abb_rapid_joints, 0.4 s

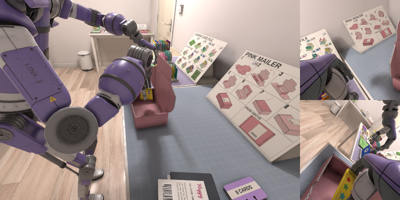R joints 45 35 -36 120 55 -74 -34, 414 -62 878, 20 -3 -98, 17 99 0, 85, tips 17 -3 125, 20 96 125, 4 97 125, -13 91 122. L joints 81 64 -73 117 51 -45 53, 501 162 936, 3 -26 -96, -97 23 -9, 32, tips 15 -23 125, 21 -70 125, 4 -70 125, -13 -71 122. Torso joints 455. Base. Camera 283 -606 1214, 23 79 -56, 97 -26 3
T_ROB_R: MoveAbsJ [45.4,35.0,-36.5,120.2,54.5,-74.5,-33.8], vmax, fine, tool0;
T_ROB_R: g_MoveTo 84.6;
T_ROB_R: Set_thumb [16.6,-3.2,124.6];
T_ROB_R: Set_index [20.0,96.2,124.9];
T_ROB_R: Set_middle [3.6,96.5,125.3];
T_ROB_R: Set_ring [-12.6,91.4,121.8];
T_ROB_L: MoveAbsJ [81.3,63.8,-73.4,117.1,50.6,-45.2,52.6], vmax, fine, tool0;
T_ROB_L: g_MoveTo 32.2;
T_ROB_L: Set_thumb [15.0,-23.2,124.8];
T_ROB_L: Set_index [21.2,-70.4,125.2];
T_ROB_L: Set_middle [3.8,-70.3,125.1];
T_ROB_L: Set_ring [-12.6,-71.2,121.8];
Set_torso [455.3];
Set_base [0.0,0.0,0.0];

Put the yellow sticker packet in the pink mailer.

T_ROB_R: MoveAbsJ [39.4,33.5,-38.4,111.6,51.1,-65.2,-41.8], vmax, fine, tool0;
T_ROB_R: g_MoveTo 69.6;
T_ROB_R: Set_thumb [16.5,9.3,125.9];
T_ROB_R: Set_index [19.6,85.7,125.9];
T_ROB_R: Set_middle [3.7,93.8,125.4];
T_ROB_R: Set_ring [-12.6,91.3,121.8];
T_ROB_L: g_MoveTo 32.0;
T_ROB_L: Set_thumb [15.1,-23.3,124.8];
T_ROB_L: Set_index [21.3,-70.2,125.2];
T_ROB_L: Set_middle [4.3,-70.4,125.8];
T_ROB_L: Set_ring [-12.6,-71.1,121.8];
Set_base [0.0,0.2,0.0];
